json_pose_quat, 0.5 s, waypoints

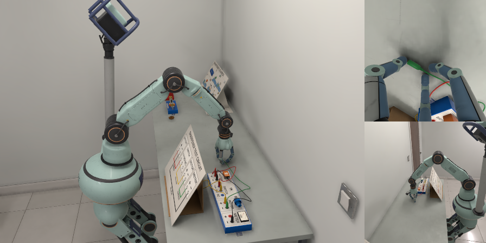R 523 -4 18, 0 0 -100, 40 -92 0, 41, tips 0 -51 147, 15 9 147, -15 8 147. Base. Camera 150 -1453 1054, 9 88 -47, 99 -13 -4
{"arm": {"position": [0.523, -0.004, 0.018], "rotation": [0.002, 0.979, 0.204, 0.000], "gripper": 0.041, "thumb": [0.000, -0.051, 0.147], "index": [0.015, 0.009, 0.147], "middle": [-0.015, 0.008, 0.147]}, "base": [0.000, 0.000, 0.000]}

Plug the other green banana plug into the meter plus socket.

{"arm": {"position": [0.523, -0.004, 0.016], "rotation": [0.002, 0.979, 0.204, 0.001], "gripper": 0.040, "index": [0.015, 0.008, 0.147]}}
